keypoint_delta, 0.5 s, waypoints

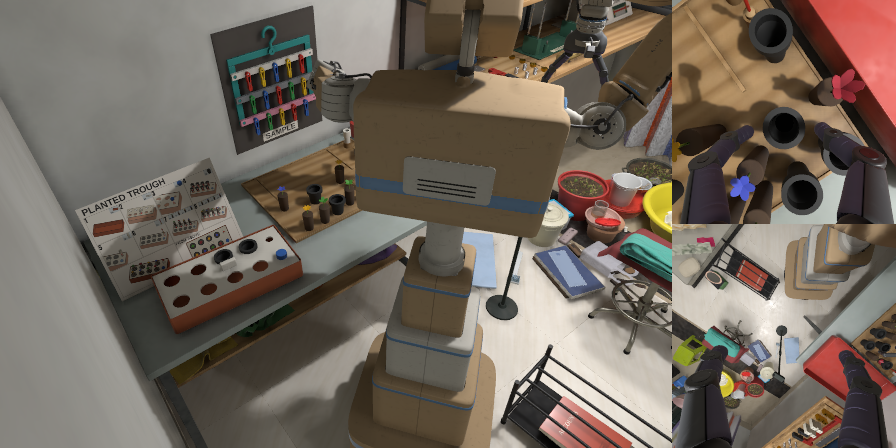R 572 600 1169, 0 100 0, -95 0 31, 126, tips 0 -74 146, 0 74 147. L 79 1035 1527, -1 95 31, 100 0 4, 71, tips 0 44 146, 0 -44 146. Base. Camera 1127, -4 66 75, 100 5 0

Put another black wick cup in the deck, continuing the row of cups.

R500500500 L499522499483501500516501501t500491500i500509500
